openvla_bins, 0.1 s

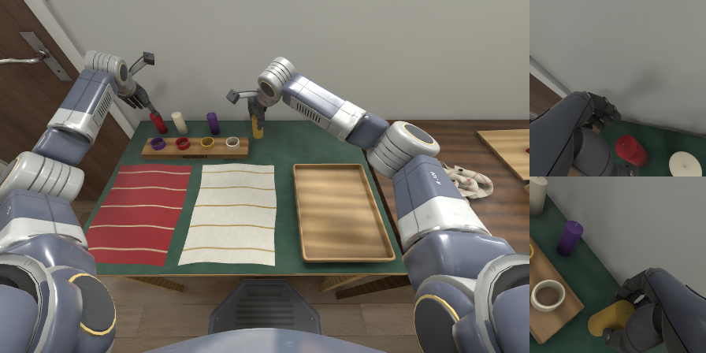R -27 -186 676, 0 57 82, -35 -77 53, 28, tips 15 24 124, 22 67 126, 4 67 125, -12 60 122, -27 86 109. L -411 -248 715, 16 45 88, 65 62 -44, 66, tips 15 -6 125, 21 -87 126, 4 -87 125, -12 -88 122, -28 -89 109. Base. Head 0 55. Camera 557, 0 -57 -82

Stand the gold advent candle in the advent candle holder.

111 128 123 128 125 124 36 128 128 128 128 128 128 128 128 128 128 128 128 128 128 128 128 128 128 128 128 128 176 128 128 128 128 128 128 128 128 128 128 128 128 128 128 128 128 128 128 128 128
